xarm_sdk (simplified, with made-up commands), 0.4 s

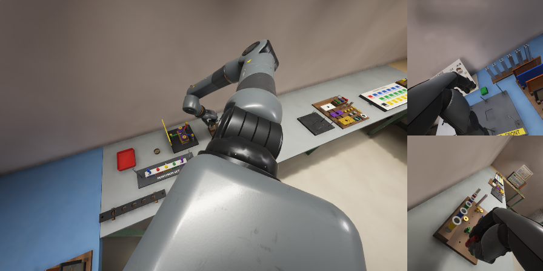R 283 -588 161, -2 0 -100, -70 -72 2, 4, tips 17 39 122, 25 61 125, 6 57 124, -13 40 59. L 328 402 348, 0 1 -100, -51 -86 -1, 96, tips 17 13 122, 29 -106 123, 6 -107 125, -18 -107 121. Base. Head -65 54. Camera 80 -67 799, 25 -54 -81, -91 -42 0
right.set_servo_cartesian([282.8, -588.1, 160.8, 179.1, 1.0, -44.1])
right.set_gripper_position(32)
right.move_thumb(16.5, 39.0, 122.2)
right.move_index(24.8, 61.1, 124.8)
right.move_middle(5.6, 57.3, 123.7)
right.move_ring(-13.3, 40.1, 58.6)
left.set_servo_cartesian([328.1, 402.4, 347.6, -179.5, 0.2, -30.6])
left.set_gripper_position(850)
left.move_thumb(16.9, 12.6, 122.0)
left.move_index(29.1, -106.0, 123.5)
left.move_middle(5.6, -106.9, 124.6)
left.move_ring(-18.0, -107.0, 121.0)
base.move(0.0, 0.0, 0.0)
head.move(-65.3, 53.7)

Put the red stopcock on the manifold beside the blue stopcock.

right.set_servo_cartesian([363.8, -515.7, 195.2, 178.6, 1.1, -44.1])
right.set_gripper_position(0)
right.move_thumb(19.5, 57.4, 114.7)
right.move_index(23.8, 46.6, 119.2)
right.move_middle(5.6, 47.8, 119.2)
right.move_ring(-13.3, 41.6, 57.0)
left.set_servo_cartesian([328.5, 402.4, 347.5, -179.5, 0.2, -30.6])
base.move(-0.1, 0.0, 0.0)
